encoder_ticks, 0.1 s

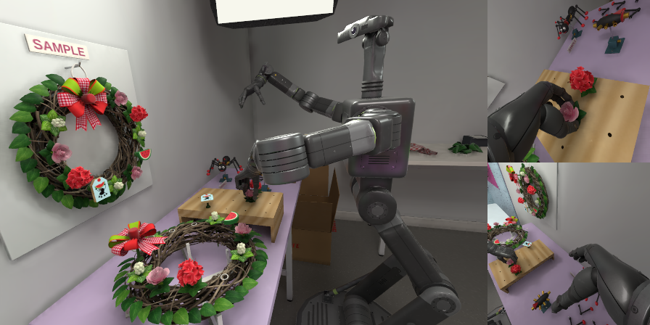R joints 106 53 -66 68 -66 91 -171, 500 -292 376, -21 43 -88, 90 43 0, 96, tips 15 -12 123, 21 106 124, 4 106 125, -13 107 122, -28 104 102. L joints 88 50 -101 122 56 -51 46, 421 110 30, 0 0 -100, -79 61 0, 23, tips 15 -23 125, 24 -66 125, 6 -56 126, -10 -40 66, -21 -39 60. Torso joints 364. Base. Camera 170 911 404, 31 -91 -27, -95 -30 -7
3250,2654,1301,2820,1297,3080,104,96,15,-12,123,21,106,124,4,106,125,-13,107,122,-28,104,102,3045,2621,903,3431,2682,1463,2568,23,15,-23,125,24,-66,125,6,-56,126,-10,-40,66,-21,-39,60,364,0,0,2048

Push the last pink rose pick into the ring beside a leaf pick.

3250,2654,1301,2820,1297,3080,104,96,15,-12,123,21,106,124,4,106,125,-13,107,122,-28,104,102,3045,2621,903,3431,2682,1463,2568,20,16,-25,124,24,-67,126,6,-52,126,-10,-40,66,-22,-40,59,364,0,0,2048
